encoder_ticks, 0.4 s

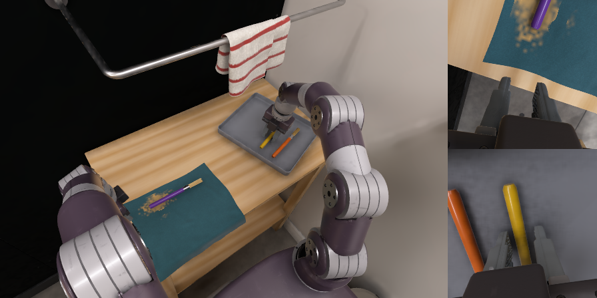R joints 30 26 36 67 5 48 -141, 476 -418 21, 8 2 -100, 95 30 9, 30. L joints 1 7 40 83 14 48 -91, 459 155 66, 4 -17 -98, -99 -16 -1, 30. Torso joints 635. Base. Camera 92 150 785, 45 -40 -80, -58 -81 8
2394,2342,2457,2806,2101,2594,445,30,2058,2130,2508,2995,2205,2592,1014,30,635,0,0,2048

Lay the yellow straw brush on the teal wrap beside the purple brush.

2395,2343,2457,2805,2101,2594,444,10,2058,2131,2508,2995,2205,2592,1014,30,635,0,0,2048
